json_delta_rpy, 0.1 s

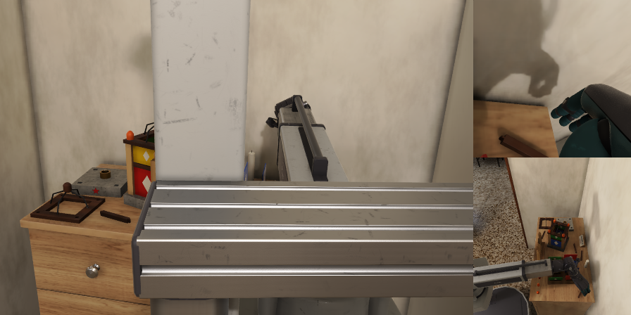R 739 -128 1030, 0 -1 -100, 62 -78 1, 85, tips 15 -3 122, 21 97 121, 4 98 123, -12 97 119, -28 97 101. Base. Camera -491 160 1492, 94 -6 -33, -5 -100 3

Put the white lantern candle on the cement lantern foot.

{"arm": {"position": {"x": 11.3, "y": 13.5, "z": 13.7}, "rotation": {"roll": 0.0, "pitch": 0.0, "yaw": -1.7}, "grip": 0.70, "thumb": {"thumb_x": 0.0, "thumb_y": 3.2, "thumb_z": 0.0}, "index": {"index_x": 0.0, "index_y": -4.1, "index_z": -0.1}, "middle": {"middle_x": 0.0, "middle_y": -3.2, "middle_z": 0.0}, "ring": {"ring_x": 0.0, "ring_y": -4.2, "ring_z": 0.0}, "little": {"little_x": 0.0, "little_y": -2.3, "little_z": 1.2}}}
